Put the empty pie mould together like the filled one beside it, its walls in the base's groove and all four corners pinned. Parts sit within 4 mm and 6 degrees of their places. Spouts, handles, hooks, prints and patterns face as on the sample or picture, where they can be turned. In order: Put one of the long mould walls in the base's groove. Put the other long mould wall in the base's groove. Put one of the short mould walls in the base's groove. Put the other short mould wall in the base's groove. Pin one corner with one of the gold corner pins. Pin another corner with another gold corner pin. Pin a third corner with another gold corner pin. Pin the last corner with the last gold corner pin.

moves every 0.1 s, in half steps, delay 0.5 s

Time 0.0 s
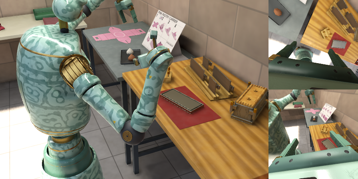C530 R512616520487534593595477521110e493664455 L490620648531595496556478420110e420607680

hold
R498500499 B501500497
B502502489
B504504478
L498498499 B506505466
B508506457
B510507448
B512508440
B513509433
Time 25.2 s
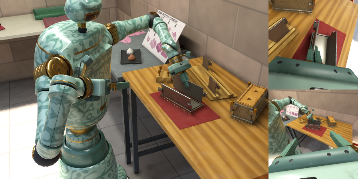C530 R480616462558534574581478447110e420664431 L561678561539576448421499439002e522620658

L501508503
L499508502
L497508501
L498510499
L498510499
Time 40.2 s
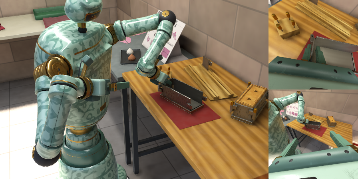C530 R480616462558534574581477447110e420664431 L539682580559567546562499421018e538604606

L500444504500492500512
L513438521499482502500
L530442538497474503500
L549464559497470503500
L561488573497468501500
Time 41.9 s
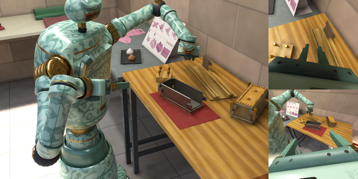C530 R480616462558534574581477447110e420664431 L575665621516573567597500477030e529599641

L552514556499476497500
L542512546499482497500
L529508529501488498500
L517504516501494498500
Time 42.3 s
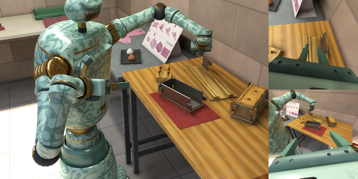C530 R480616462558534574581477447110e420664431 L590667637498575566600500502030e532604638

L508502506501498498500
L504500502
hold
hold
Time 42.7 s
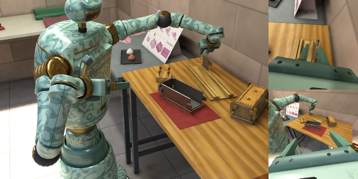C530 R480616462558534574581477447110e420664431 L599670647488576564598500518030e536613629

hold
L499508502
L500518500
L501530498
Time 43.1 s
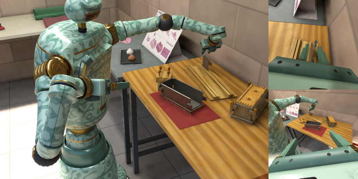C530 R480616462558534574581477447110e420664431 L601670647488576564598500519030e537614627

L503540499501498498500
L503546499503498499500
L501546498502500501490
L501534498
L500520500
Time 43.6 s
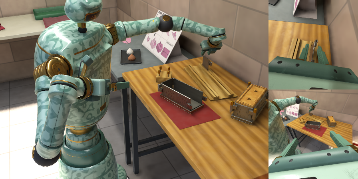C530 R480616462558534574581477447110e420664431 L601674647488576564598500519030e538617626

L498508499
hold
hold
L499498502500500500480
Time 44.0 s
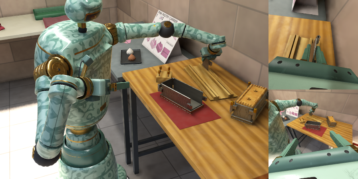C530 R480616462558534574581478447110e420664431 L601683647488575565598499519020e538624622

hold
hold
L500500500
hold
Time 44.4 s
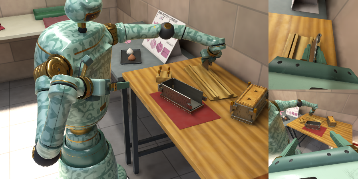C530 R480616462558534574581477447110e420664431 L601685647488575565598499519020e538625622

hold
L500490500
L500478500
L500460500501502498500
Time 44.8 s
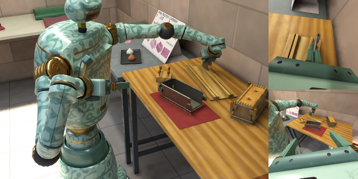C530 R480616462558534574581477447110e420664431 L601685647487575565598499520002e538625622

L500444500501506498500
L499424497500512500500
L496410488499520502500
L490422457499526502500
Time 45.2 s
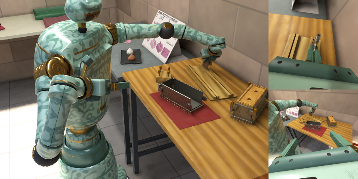C530 R480616462558534574581478447110e420664431 L601682647488575565598500519002e538623623

L481448425500526500500
L477472406500526500500
L474492396499526502500
L473500393499526502500
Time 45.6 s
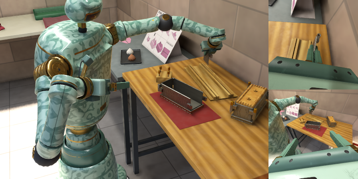C530 R480616462558534574582478447110e420664431 L601666645495575566600499509002e536610630

L471502393500526500500
L472500391500528500500
L472500391499528502500
L472502391499526502500
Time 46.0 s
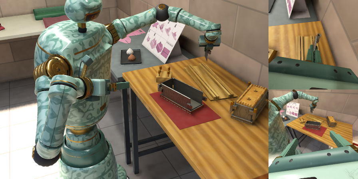C530 R480616462558534574582478447110e420664431 L596659626509575566599499488002e533601631

L473502393500526500500
L473500393500528500500
L473500393500528500500
L471500393500526500500
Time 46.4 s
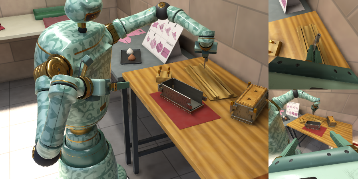C530 R480616462558534574581477447110e420664431 L590659603522575563595499468002e534598623

L471500393500526500500
L471500393500528500500
L471500393500528500500
L472504395500526500500
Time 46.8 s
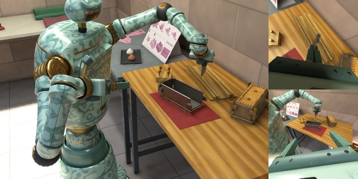C530 R480616462558534574581477447110e420664431 L584659579535574557586499449002e535596611

L474512402498526499500
L481530427498520499500
L490546457500512500500
L497542481500506500500
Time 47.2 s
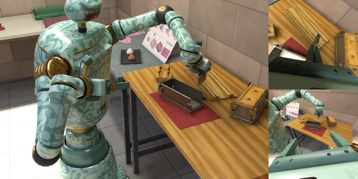C530 R480616462558534574581477447110e420664431 L577660555546574549573500432002e534597595

L498526495
L497512501
L499504502
hold
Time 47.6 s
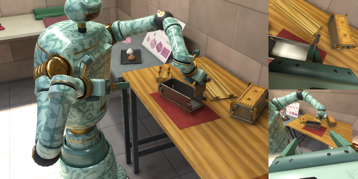C530 R480616461558534574581477447110e420664431 L572666538552574542562500422002e533602583

hold
hold
hold
hold
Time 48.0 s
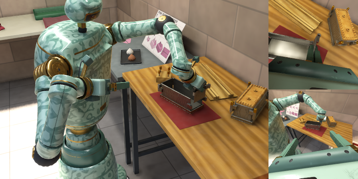C530 R480616462558534574581477447110e420664431 L572670537553574541562500421002e533604582

L496502505
L492508508
L492518510
L492528510499500502500
L492534508
L494532504
L497524503
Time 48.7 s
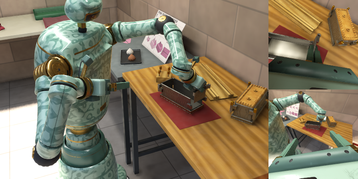C530 R480616461558534574581478447110e420664431 L572671538553574541562500421002e533604583

L497514501
L499506502
hold
hold
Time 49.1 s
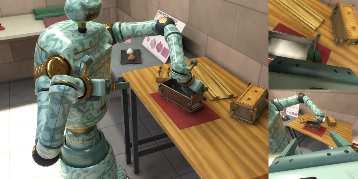C530 R480616462558534574581478447110e420664431 L570677540552575541562500421002e535608584

L497500501
hold
hold
hold
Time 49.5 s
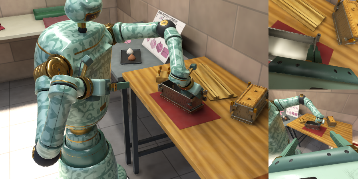C530 R480616462558534574581477447110e420664431 L570680540552575541562500421002e535610584

L500500500
L498504499
L498508499
L497508501
L499508502
L499510502
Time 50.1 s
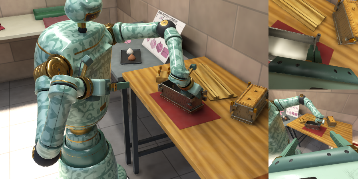C530 R480616462558534574581477447110e420664431 L570680540552575541562500421002e535610584

L500498500
hold
hold
hold
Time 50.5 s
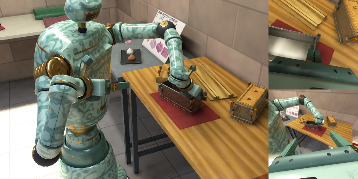C530 R480616462558534574581477447110e420663431 L570682540552575541562500421002e535611584

hold
hold
L499496502
L499492502
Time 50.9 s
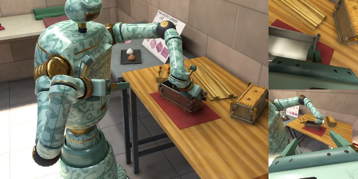C530 R480616461558534574581478447110e420664431 L570682540552575541562500421002e535611584

hold
hold
hold
hold
hold
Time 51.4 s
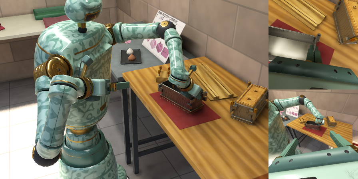C530 R480616461558534574581478447110e420664431 L570681540552575541562500421002e535610584

L498498499498500499500
L498500499497502501500
L498504499
L500506500
L500506500
L499508502
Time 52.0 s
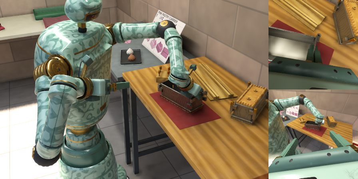C530 R480616462558534574581477447110e420664431 L570681540552575541562500421002e535610584

L499510502
L499512502500500500500
L497510501
L497508501
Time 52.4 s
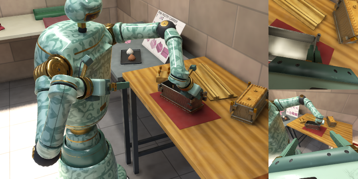C530 R480616462558534574581478447110e420664431 L570682540552576540561499421002e535611584

L499506502
hold
L499500502500500500500
hold
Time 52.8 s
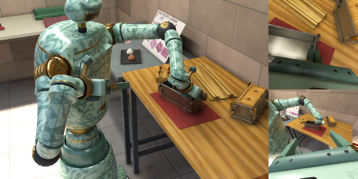C530 R480616462558534574581478447110e420664431 L570684540552576539561499421002e535613584

hold
hold
hold
hold
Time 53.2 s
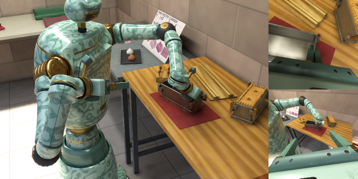C530 R480616462558534574581477447110e420664431 L570685539553575539561498421002e535613584

L499500502499500502516
hold
hold
hold
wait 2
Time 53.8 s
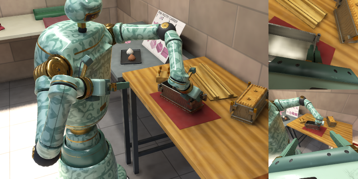C530 R480616461558534574581477447110e420664431 L570685540552576539561498421014e535613584

L500488500
L500474500
L497454501
L497436501
L499430502
L499430502
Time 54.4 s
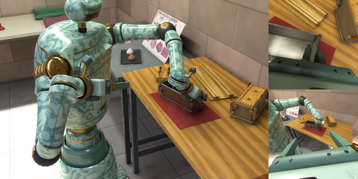C530 R480616462558534574581477447110e420664431 L570685540552576539561499421018e535612584

L498448499
L498470499
L500486500
hold
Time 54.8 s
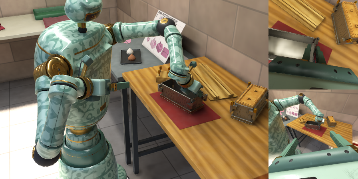C530 R480616462558534574581477447110e420664431 L570674540552576539561498421018e534604586

hold
hold
B499500504
B495501516
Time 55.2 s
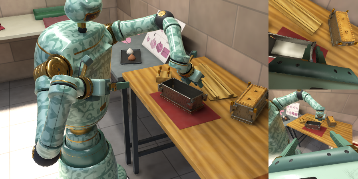C530 R480616462558534574581477447110e420664431 L570664540552576539561499421018e533599587

B490503532
B486504547
L498498506 B482505558
B480505564
B480504565
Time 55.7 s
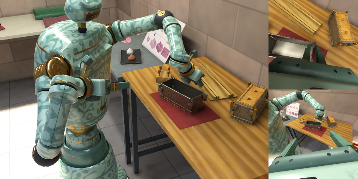C530 R481616462557534575582478447110e422664431 L570664541552576540562499422018e532599590

B481504562
B483504554
B487504543
B492503528
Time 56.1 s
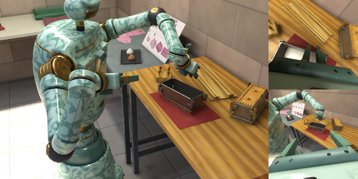C530 R490616477545534583589478461110e438664438 L565664569545576547574499432018e519599613

B497501511
hold
hold
hold
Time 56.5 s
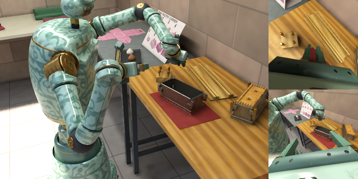C530 R497616496529534589595477478110e452664448 L554664600536576554585499447018e502599634

hold
hold
hold
L493500501500502500500
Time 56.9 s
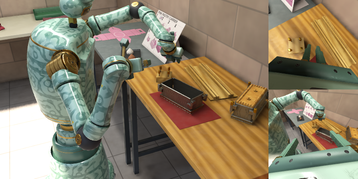C530 R498616500526534590595478481110e454664449 L552664605534576556586499449018e500599636

L487502505503506499500
L477506508505512498500
L468514510506518496515
L460524512507524494500
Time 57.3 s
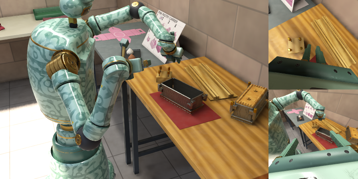C530 R498616500526534590595477481110e454664449 L552664606534576556586499449018e500599636

L458532513509528495500
L463532511509526495500
L474530506507520494500
L483522504506512496500
